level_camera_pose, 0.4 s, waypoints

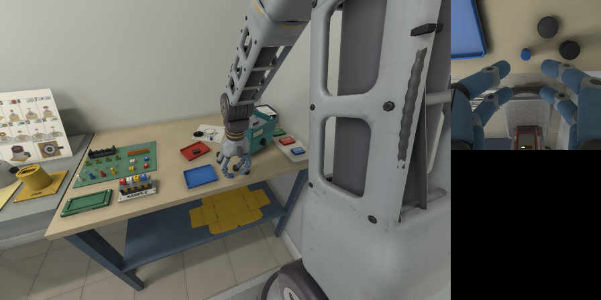R 32 440 431, 0 100 0, 95 -1 32, 34, tips 18 -25 147, 18 25 146, -18 25 146, -18 -25 146. Base. Head -19 39. Camera 502, 0 63 78, 100 0 0
R508610358500600500595499532034t500500500i500500500m500500500r500500500 B500500500 E500500

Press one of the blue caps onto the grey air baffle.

R508614358500600500595500532034t500501499i500499500r500501500
